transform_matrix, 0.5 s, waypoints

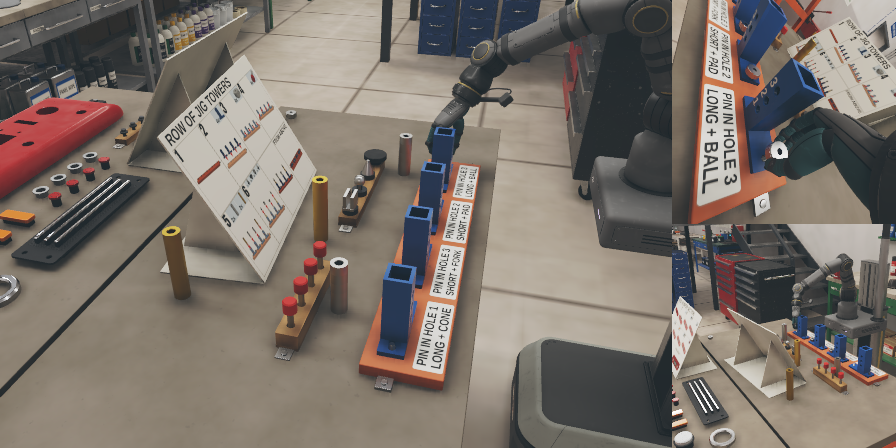R 515 85 943, 0 1 -100, 72 69 0, 21, tips 14 21 105, 19 55 106, 3 54 106. Base. Camera 426 1294 1521, 23 -81 -54, -96 -27 0
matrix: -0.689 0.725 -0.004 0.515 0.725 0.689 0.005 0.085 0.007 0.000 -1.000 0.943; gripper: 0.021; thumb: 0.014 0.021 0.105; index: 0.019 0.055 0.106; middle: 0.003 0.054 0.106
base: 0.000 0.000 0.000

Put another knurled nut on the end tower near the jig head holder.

matrix: -0.616 0.788 -0.014 0.515 0.788 0.616 0.003 0.085 0.011 -0.009 -1.000 0.931; gripper: 0.006; thumb: 0.015 0.038 0.100; index: 0.017 0.044 0.102; middle: 0.004 0.048 0.103
